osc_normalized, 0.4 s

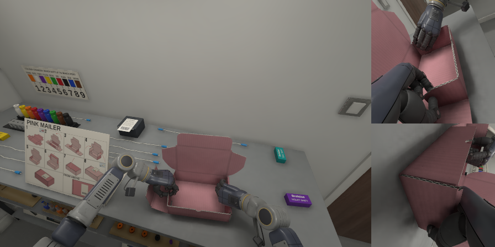R 512 -112 885, 79 -8 -61, 3 100 -9, 7, tips 11 37 122, 20 59 124, 4 58 123, -12 59 122, -28 60 109. L 461 121 884, -10 -25 -96, -28 94 -21, 0, tips 17 -38 105, 19 -51 109, 6 -45 63, -10 -43 56, -22 -42 50. Base. Head 7 38. Camera 115 11 1535, 78 10 -61, 13 -99 0

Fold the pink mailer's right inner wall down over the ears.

[0.000, 0.000, -0.002, 0.000, 0.000, 0.000, 1.00, -0.009, 0.028, -0.021, 0.000, -0.016, -0.012, 0.000, 0.000, 0.000, 0.000, -0.006, 0.000, 0.000, -0.006, 0.000, 0.000, 0.000, 0.000, 0.000, 0.000, 0.000, 1.00, 0.000, 0.000, 0.000, 0.000, 0.000, 0.000, 0.000, 0.000, 0.000, 0.000, 0.000, 0.000, 0.000, 0.000, 0.000, 0.000, 0.000, 0.000, 0.000, 0.000]
